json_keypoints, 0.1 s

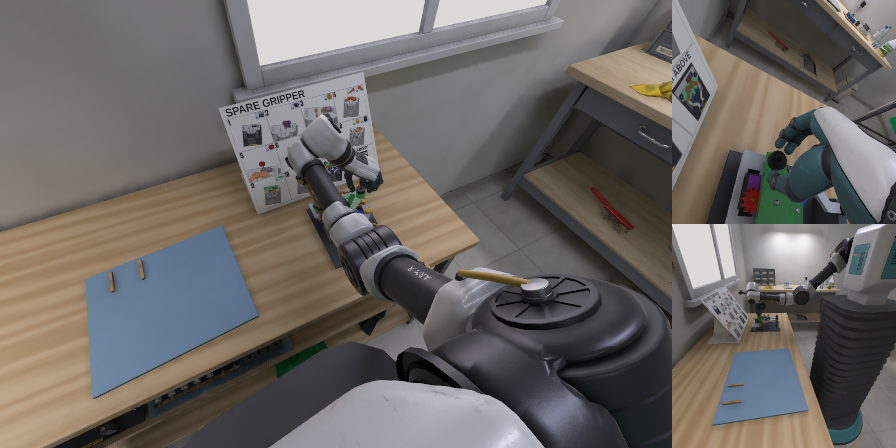R 513 -404 889, 0 0 -100, -38 -92 0, 29, tips 16 24 124, 24 68 125, 6 69 125, -10 43 57, -22 41 51. Base. Head -31 53. Camera 62 -42 1493, 51 -31 -80, -52 -85 0
{"arm": {"points": [513.2, -404.5, 1008.8, 522.7, -381.3, 888.8, 503.9, -426.9, 888.7], "thumb": [15.8, 24.1, 123.9], "index": [23.8, 68.2, 125.1], "middle": [5.7, 68.6, 125.3], "ring": [-9.9, 42.5, 56.8], "little": [-21.9, 40.9, 51.4]}, "base": [0.0, 0.0, 0.000], "head": [-0.548, 0.922]}

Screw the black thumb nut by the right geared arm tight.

{"arm": {"points": [513.1, -404.9, 1008.6, 509.9, -379.6, 888.7, 515.2, -429.2, 888.5], "thumb": [15.2, 24.2, 123.9], "index": [23.7, 69.1, 125.0], "middle": [5.9, 69.6, 125.3], "ring": [-9.9, 40.0, 61.0], "little": [-21.8, 39.9, 55.3]}, "base": [0.1, 0.0, 0.000], "head": [-0.547, 0.922]}
